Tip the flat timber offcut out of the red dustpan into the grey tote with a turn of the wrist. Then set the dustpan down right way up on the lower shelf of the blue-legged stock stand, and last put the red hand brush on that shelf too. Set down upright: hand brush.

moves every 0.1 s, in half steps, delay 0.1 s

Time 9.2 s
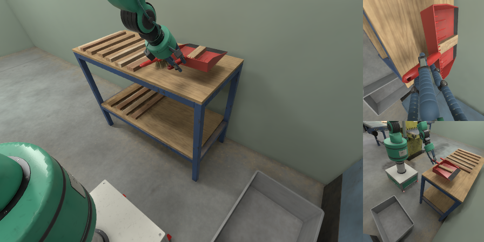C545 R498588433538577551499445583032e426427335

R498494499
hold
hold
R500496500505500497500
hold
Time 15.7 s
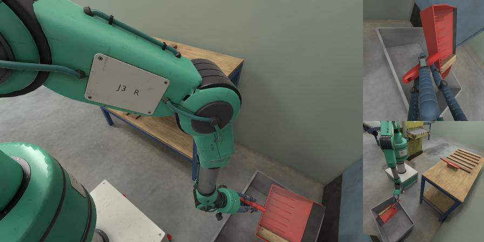C545 R581716323582556508556422471032e509547315

R500496500547526490500
R503494499547526490500
R501496498546526487500
R498498499548524488500
R499496502550522489500
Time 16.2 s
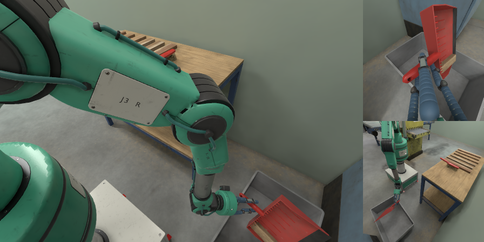C545 R581716323589545509534447422032e508555315

R500494500550522489500
R501496498549522490500
R500496500549520490500
R502496501550518489500
R498498499550516489500
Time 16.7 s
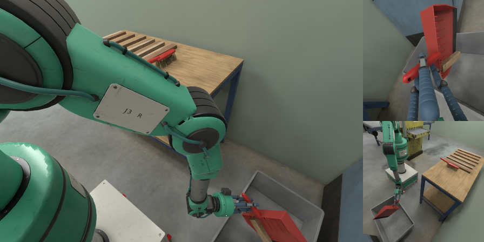C545 R581715323593534509513491401032e505562315

R498496499550516489500
R500496500543514491500
R500498500534510492500
R501496498523506495500
R501498498514504496500
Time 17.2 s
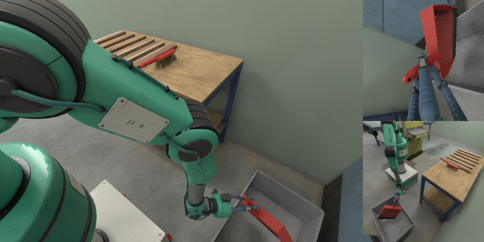C545 R581715323597523509501535406032e503570315

R500498500507502498500
hold
R500496500
hold
hold
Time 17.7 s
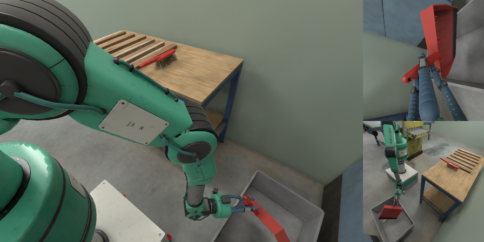C545 R581715323597522509499541409032e503571315

hold
R500498500494500500500
R500498500487498500500
R500498500479494502500
R500500500470492503500
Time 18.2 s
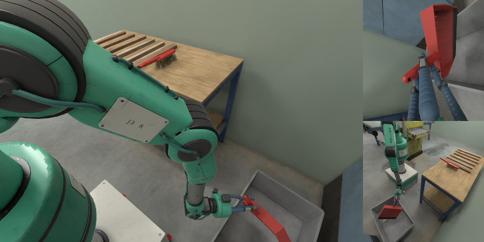C545 R581715323597524509500535406032e503570315

R500498500459488504500
R500500500450486505500
R500498500444482503500
R500500500442480505500
R500500500443480507500
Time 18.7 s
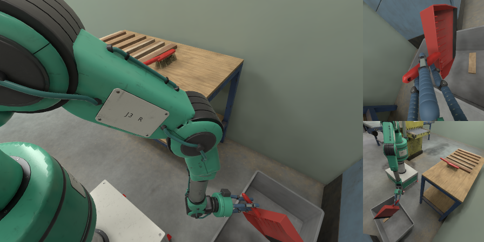C545 R581715323594532509512491401032e505564315

R501498503443478507500
R496500499443478507500
R498500499446478506500
R500500500452478506500
R500500500459480504500
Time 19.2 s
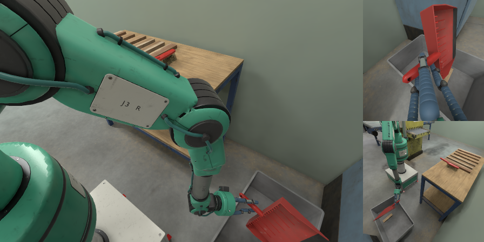C545 R581716323590543509534445424032e507557315

R494496500463482503500
R483496501465484504500
R457494503468484507500
R425494506472482510500
R408488506472480510500
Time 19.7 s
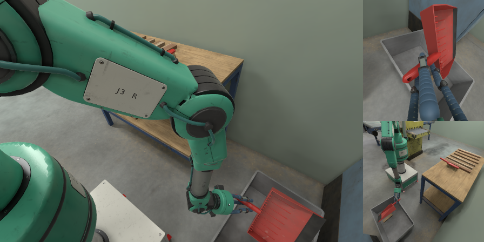C545 R576715323586551509548428449032e507550316

R400490504474478511500
R396490503475478511500
R395490500475478511500
R398490499474478511500
R396490496475476511500
